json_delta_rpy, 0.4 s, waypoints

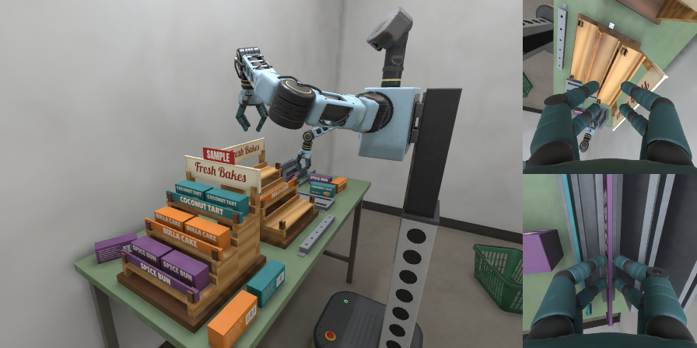R 566 -429 46, 19 0 -98, 98 0 19, 9, tips 19 -13 131, 19 12 130, -19 12 130, -19 -12 130. L 444 279 408, 9 -22 -97, 93 38 0, 28, tips 19 22 131, 19 -22 131, -19 -22 131, -19 22 131. Base. Camera -95 1050 532, 52 -80 -31, -84 -55 0

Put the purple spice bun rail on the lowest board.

{"right": {"position": {"x": 0.4, "y": 0.2, "z": -2.4}, "rotation": {"roll": -0.1, "pitch": -0.1, "yaw": 0.0}, "grip": 0.02, "thumb": {"thumb_x": 0.0, "thumb_y": 4.2, "thumb_z": 0.5}, "index": {"index_x": 0.0, "index_y": -2.8, "index_z": 0.4}, "middle": {"middle_x": 0.0, "middle_y": -2.7, "middle_z": 0.4}, "ring": {"ring_x": 0.0, "ring_y": -1.3, "ring_z": 1.0}}, "left": {"position": {"x": -0.3, "y": -0.2, "z": 0.1}, "rotation": {"roll": -0.1, "pitch": 0.0, "yaw": 0.0}, "grip": 0.24, "thumb": {"thumb_x": 0.0, "thumb_y": -0.4, "thumb_z": -0.3}, "index": {"index_x": 0.0, "index_y": 0.1, "index_z": 0.1}, "middle": {"middle_x": 0.0, "middle_y": 0.6, "middle_z": 0.1}, "ring": {"ring_x": 0.0, "ring_y": -0.4, "ring_z": -0.1}}, "base": {"forward": 0.1, "left": 0.1, "turn_left": 0.0}}
